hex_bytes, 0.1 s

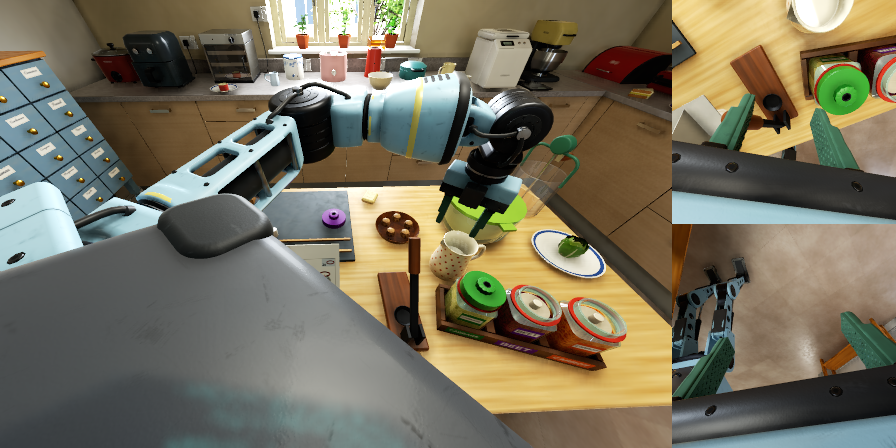R 504 269 -208, -15 97 -17, 74 0 -67, 110. L 254 337 327, 0 100 -1, 79 -1 -61, 58. Base. Head 42 46. Camera 620, 0 72 69, 100 0 0

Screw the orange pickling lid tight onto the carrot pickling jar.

8008008008008008000007C76D67C38088016E678A800800800800800
